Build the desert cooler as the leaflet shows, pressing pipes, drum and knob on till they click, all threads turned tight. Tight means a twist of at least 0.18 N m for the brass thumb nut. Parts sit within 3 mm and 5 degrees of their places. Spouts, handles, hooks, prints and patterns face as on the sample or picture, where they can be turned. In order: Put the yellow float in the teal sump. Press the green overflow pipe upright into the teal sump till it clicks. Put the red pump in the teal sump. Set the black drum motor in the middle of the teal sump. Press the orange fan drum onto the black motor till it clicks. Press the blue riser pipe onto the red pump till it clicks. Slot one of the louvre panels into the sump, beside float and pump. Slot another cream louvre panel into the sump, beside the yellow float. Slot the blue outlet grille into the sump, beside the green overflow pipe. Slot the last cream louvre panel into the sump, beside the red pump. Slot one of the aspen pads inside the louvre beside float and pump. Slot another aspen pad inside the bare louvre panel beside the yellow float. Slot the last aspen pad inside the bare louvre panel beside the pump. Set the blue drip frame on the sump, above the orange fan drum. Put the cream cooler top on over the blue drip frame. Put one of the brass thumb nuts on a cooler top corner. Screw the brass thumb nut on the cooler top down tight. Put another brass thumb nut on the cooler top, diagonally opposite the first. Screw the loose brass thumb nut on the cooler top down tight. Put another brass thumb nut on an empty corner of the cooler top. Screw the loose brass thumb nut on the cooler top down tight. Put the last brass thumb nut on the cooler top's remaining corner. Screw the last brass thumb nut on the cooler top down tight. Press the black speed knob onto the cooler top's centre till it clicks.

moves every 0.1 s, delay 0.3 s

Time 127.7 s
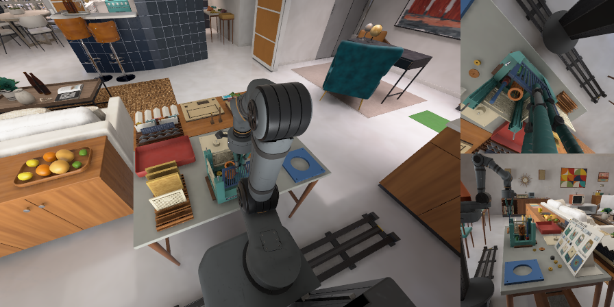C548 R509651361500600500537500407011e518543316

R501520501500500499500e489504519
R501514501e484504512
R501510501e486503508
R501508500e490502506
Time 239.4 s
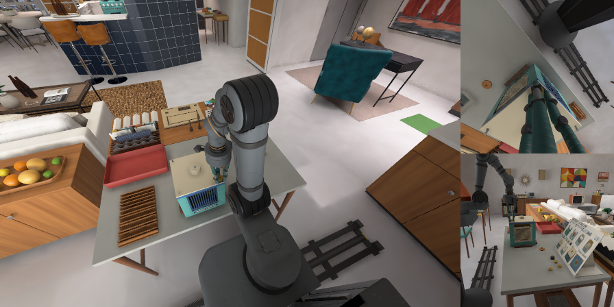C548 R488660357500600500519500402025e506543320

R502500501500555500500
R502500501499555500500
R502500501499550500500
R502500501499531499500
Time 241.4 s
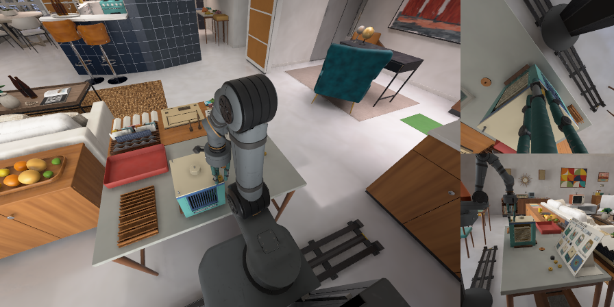C548 R488660357500600500563500422036e508544321

R500500500500446501500
R500500500500445501500
R500500500500445500500
R500500500500445500500
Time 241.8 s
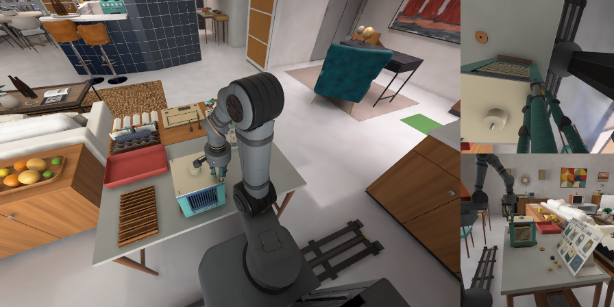C548 R488660357500600500600500494036e511544322

R500500500499446500500
R500500500499446500500
R500500500500445500500
R500500500500444501500
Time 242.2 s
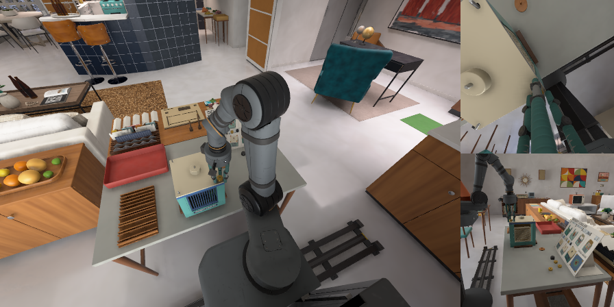C548 R488660357500600500571500570036e514544324

R500500499500445501500
R500500500500445500500
R500500501500445500500
R500500500500446500500
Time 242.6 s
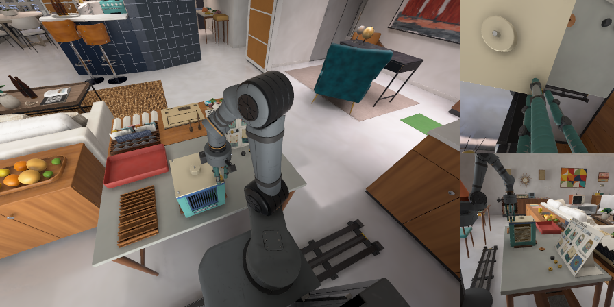C548 R488660357500600500496500600036e516545325

R500500500500445500500
R500500500500445500500
R500500500500445501500
R500500500500444501500
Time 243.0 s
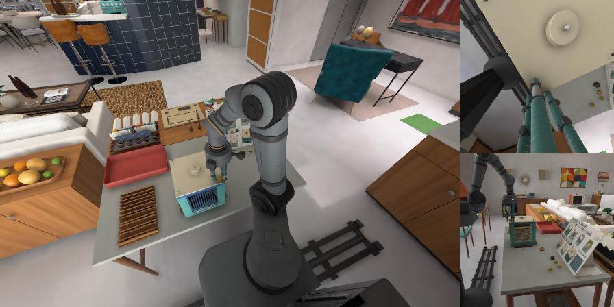C548 R488660357500600500424500564036e518545326

R501500500500449500500
R500500500500469500500
R499500500500489500500
hold
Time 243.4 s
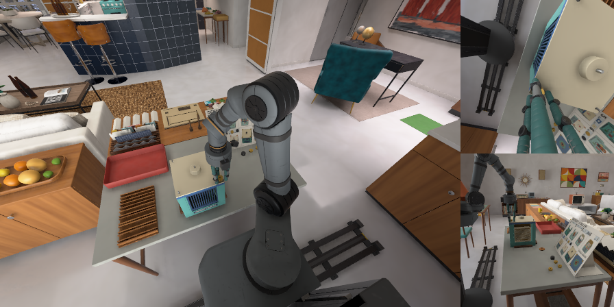C548 R488660357500600500401500487036e519546327

hold
R500500500500524500464
R500500500500547500500
R500500500500555500500
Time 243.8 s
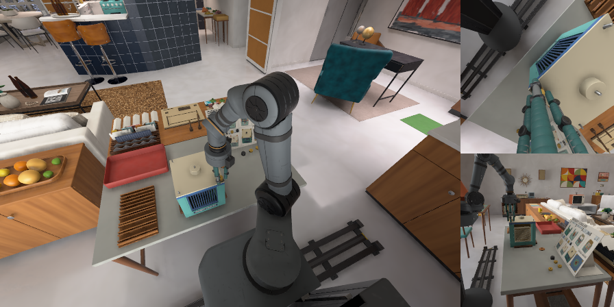C548 R488660357500600500405500468036e519546327

R501500500500555500500
R501500501500555499500
R502500500499555499500
R502500500500555500500
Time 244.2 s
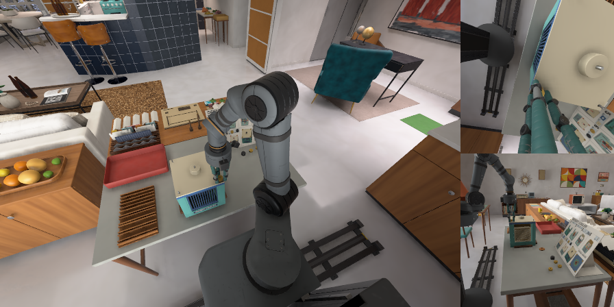C548 R487660357500600500406500533027e518545326

R502500500500556500500
R502500500499556500500
R502500500499555500500
R501500500499555500500
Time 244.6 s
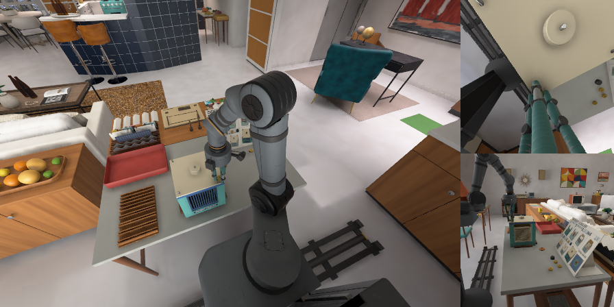C548 R488660357500600500461500592025e517545325

R501500500499556500500
R501500500499556500500
R501500500499555500500
R501499500499555500500
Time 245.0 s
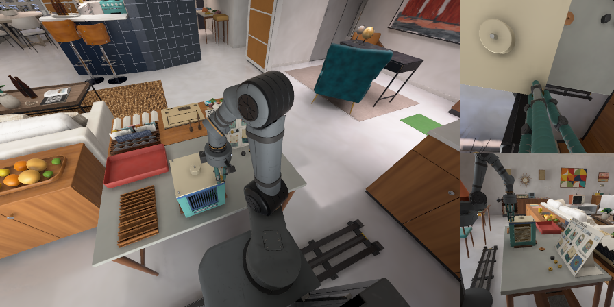C548 R488660357500600500542500591025e515544324

R501499500499555500500
R501499501499555500500
R501499501499555500500
R501499501499555500500
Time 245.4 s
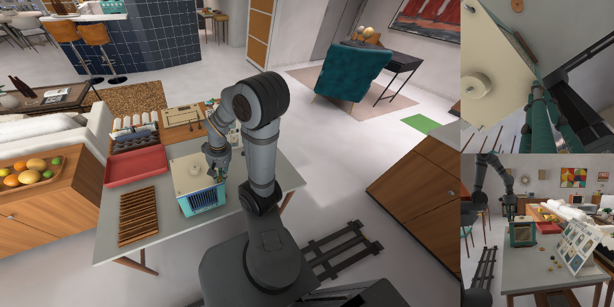C548 R488660357500600501596500529025e512544322

R501499501499555500500
R501499501499555500500
R501499501500555500500e495500498
R501499501500554500500
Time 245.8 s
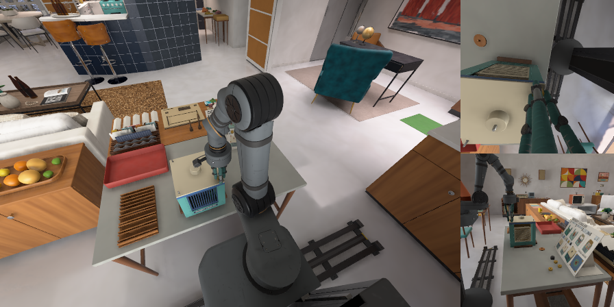C548 R488660357500600500586500449025e508544321

R501499501500555500500
R501499501500555500500
R501499502500555500500
R501499502500555500500
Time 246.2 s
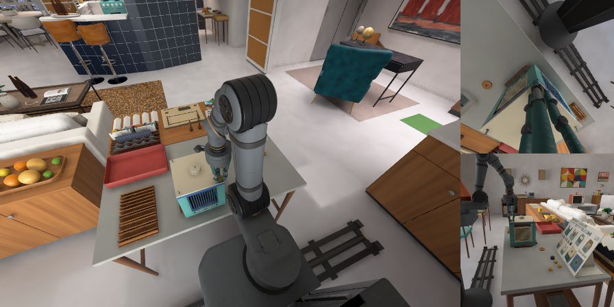C548 R488660357500600500519500402025e505544319

R501499502500554500500
R501499502500555500500
R501499502500551500500
R501499502500532500500
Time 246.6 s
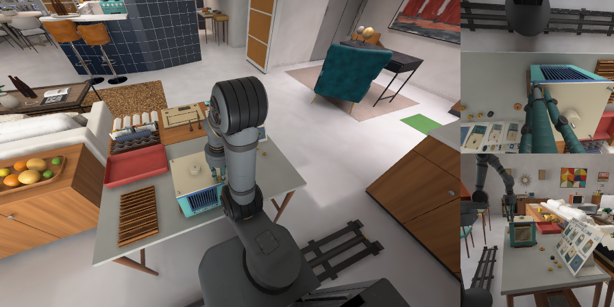C548 R488660357500600500440500420025e501544318

hold
hold
hold
R501499502500476500511e499501500
